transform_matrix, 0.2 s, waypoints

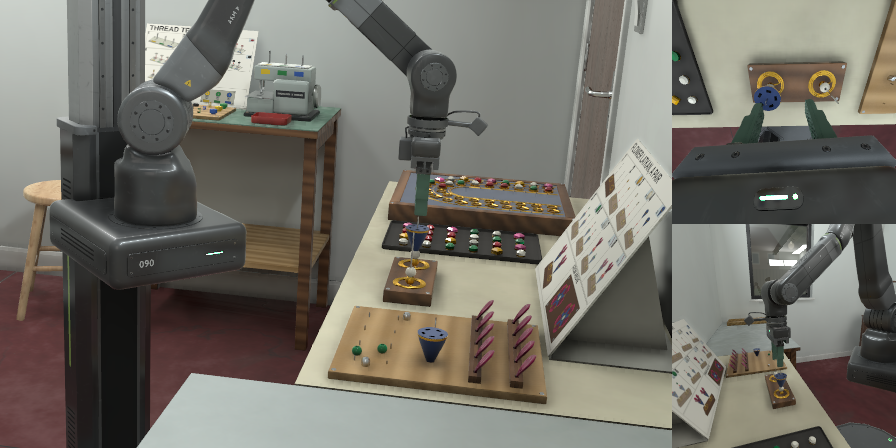R 371 350 131, 0 0 -100, 75 -66 0, 52. Base. Camera 1569 -739 538, -77 58 -27, 59 81 6
matrix: 0.659 0.752 0.001 0.371 0.752 -0.659 0.001 0.350 0.002 0.001 -1.000 0.131; gripper: 0.052
base: 0.000 0.000 0.000

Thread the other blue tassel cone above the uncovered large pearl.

matrix: 0.666 0.746 0.001 0.420 0.746 -0.666 -0.001 0.313 0.000 0.001 -1.000 0.131
